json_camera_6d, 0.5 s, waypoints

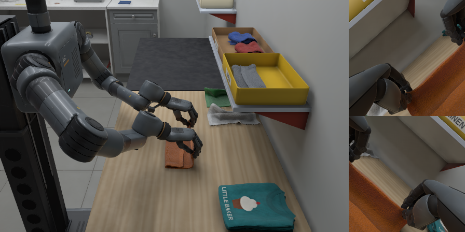R 66 132 1179, 36 80 47, 93 -36 -9, 0, tips 17 45 121, 24 58 125, 6 58 124, -13 52 121. L 62 35 1347, 34 81 48, -93 24 27, 0, tips 17 -45 120, 25 -59 124, 6 -58 124, -13 -53 121. Base. Camera 782, 0 -86 -51
{"right": {"position": [0.066, 0.132, 1.179], "rotation": [-0.101, -0.471, 0.876, 0.928, -0.362, -0.088], "gripper": 0.000, "thumb": [0.017, 0.045, 0.121], "index": [0.024, 0.058, 0.125], "middle": [0.006, 0.058, 0.124], "ring": [-0.013, 0.052, 0.121]}, "left": {"position": [0.062, 0.035, 1.347], "rotation": [-0.099, 0.541, -0.835, -0.933, 0.241, 0.266], "gripper": 0.000, "thumb": [0.017, -0.045, 0.120], "index": [0.025, -0.059, 0.124], "middle": [0.006, -0.058, 0.124], "ring": [-0.013, -0.053, 0.121]}, "base": [0.000, 0.000, 0.000]}

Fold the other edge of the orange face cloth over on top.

{"right": {"position": [0.032, 0.141, 1.184], "rotation": [-0.087, -0.451, 0.888, 0.828, -0.528, -0.187], "gripper": 0.000, "thumb": [0.022, 0.072, 0.105], "index": [0.023, 0.036, 0.115], "middle": [0.006, 0.046, 0.119], "ring": [-0.013, 0.052, 0.121]}, "left": {"position": [0.029, 0.043, 1.351], "rotation": [-0.088, 0.556, -0.826, -0.832, 0.415, 0.369], "gripper": 0.000, "thumb": [0.022, -0.072, 0.105], "index": [0.023, -0.037, 0.114], "middle": [0.006, -0.047, 0.119], "ring": [-0.013, -0.054, 0.121]}, "base": [0.000, 0.000, 0.000]}
